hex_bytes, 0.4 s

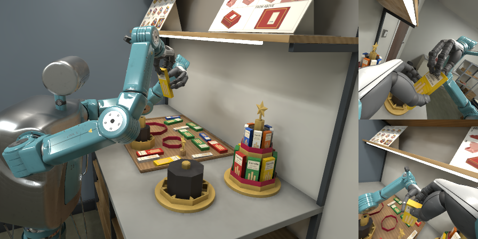R -60 141 1005, -9 84 53, 66 -35 67, 12, tips 15 32 124, 21 58 126, 4 59 125. L -41 194 1029, -64 34 -69, -74 0 68, 45, tips 16 -15 125, 21 -75 125, 4 -75 125. Base. Camera 568, 1 32 95, 100 -3 0

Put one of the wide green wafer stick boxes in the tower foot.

62972D75B7DA729AAFFFF8008008008008008008008008005BB90858B8576696695CC8018548008017908017FF78A802800800800
